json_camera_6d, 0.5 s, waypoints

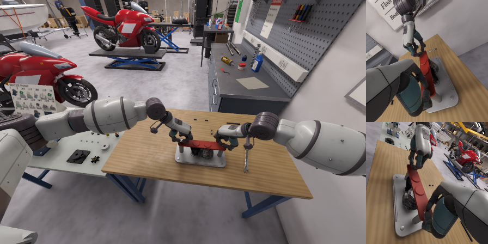R 219 128 668, 2 72 69, -67 -50 55, 0, tips 24 43 133, 27 70 136, 9 56 79. L -7 108 687, 0 71 71, -100 3 -3, 0, tips 24 -42 134, 28 -70 135, 9 -55 79. Base. Camera 671, 0 -72 -70
{"right": {"position": [0.219, 0.128, 0.668], "rotation": [-0.741, 0.471, -0.478, -0.671, -0.502, 0.545], "gripper": 0.000, "thumb": [0.024, 0.043, 0.133], "index": [0.027, 0.070, 0.136], "middle": [0.009, 0.056, 0.079]}, "left": {"position": [-0.007, 0.108, 0.687], "rotation": [0.043, 0.706, -0.707, -0.999, 0.030, -0.031], "gripper": 0.000, "thumb": [0.024, -0.042, 0.134], "index": [0.028, -0.070, 0.135], "middle": [0.009, -0.055, 0.079]}, "base": [0.000, 0.000, 0.000]}

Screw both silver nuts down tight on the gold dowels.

{"right": {"position": [0.222, 0.129, 0.668], "rotation": [-0.993, -0.072, 0.092, 0.116, -0.692, 0.713], "gripper": 0.000, "thumb": [0.025, 0.051, 0.130], "index": [0.029, 0.063, 0.132], "middle": [0.009, 0.055, 0.080]}, "left": {"position": [-0.006, 0.109, 0.686], "rotation": [-0.723, 0.482, -0.495, -0.691, -0.511, 0.512], "gripper": 0.000, "thumb": [0.026, -0.052, 0.129], "index": [0.029, -0.063, 0.132], "middle": [0.008, -0.055, 0.079]}, "base": [0.000, 0.000, 0.000]}
